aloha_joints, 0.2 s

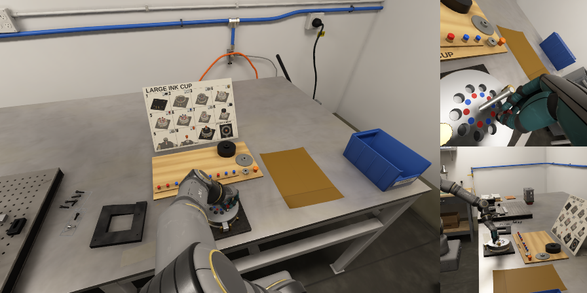R joints 83 -32 95 129 -7 46 92, 387 10 77, 0 0 -100, 29 -96 0, 4, tips 13 30 105, 20 46 105, 6 48 106. Torso joints 579. Base. Camera 21 137 661, 73 -21 -65, -27 -96 0
[1.445, -0.562, 1.657, 2.251, -0.120, 0.803, 1.599, 0.05, 0.013, 0.030, 0.105, 0.020, 0.046, 0.105, 0.006, 0.048, 0.106, 0.579, 0.000, 0.000, 0.000]

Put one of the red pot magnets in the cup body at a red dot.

[1.476, -0.574, 1.690, 2.251, -0.109, 0.785, 1.602, 0.00, 0.013, 0.039, 0.102, 0.020, 0.043, 0.104, 0.005, 0.042, 0.103, 0.579, 0.000, 0.000, 0.000]
